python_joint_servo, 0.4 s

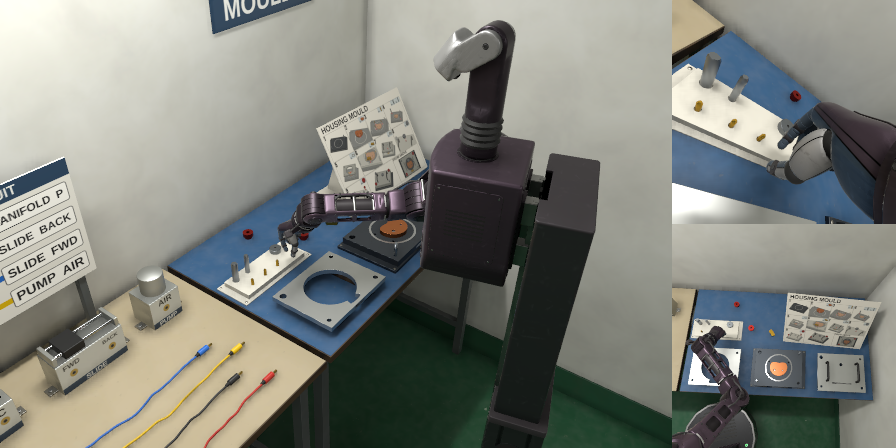R joints 24 31 -34 87 7 -71 60, 536 -237 82, 0 1 -100, 88 -47 -1, 9, tips 13 24 105, 13 54 105, 5 37 62, -8 34 56, -18 33 50. Torso joints 827. Base. Camera -61 930 1070, 30 -76 -57, -93 -37 0
arm.servo_j([0.419, 0.535, -0.598, 1.510, 0.121, -1.237, 1.048])
arm.gripper.move(0.009)
arm.move_thumb(0.013, 0.024, 0.105)
arm.move_index(0.013, 0.054, 0.105)
arm.move_middle(0.005, 0.037, 0.062)
arm.move_ring(-0.008, 0.034, 0.056)
arm.move_little(-0.018, 0.033, 0.050)
torso.move(0.827)
base.move(0.000, 0.000, 0.000)

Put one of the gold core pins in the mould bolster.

arm.servo_j([0.538, 0.427, -0.611, 1.207, 0.089, -1.109, 1.025])
arm.move_index(0.013, 0.055, 0.105)
arm.move_ring(-0.008, 0.034, 0.055)
arm.move_little(-0.017, 0.033, 0.050)
